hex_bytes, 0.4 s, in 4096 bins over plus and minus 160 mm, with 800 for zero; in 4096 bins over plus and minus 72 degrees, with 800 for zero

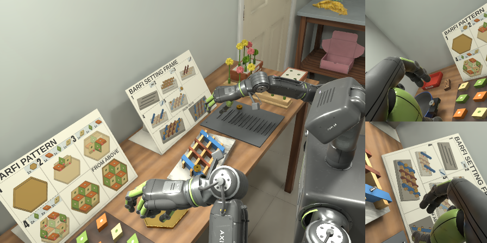R 82 806 1169, -35 88 31, -94 -33 -12, 37, tips 15 21 124, 24 73 125, 7 73 126, -10 40 66, -21 39 59. L -121 631 517, -47 88 6, 87 47 -15, 60, tips 15 -10 124, 24 -85 126, 6 -84 125, -10 -40 66, -22 -39 60. Base. Camera 932, -4 59 81, 100 7 0

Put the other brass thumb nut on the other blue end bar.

5EE67084A85F80381B9CC800800800800800800800800800800800800800800800800800800800800800608800800800800800800800800800800800800800800800800800800
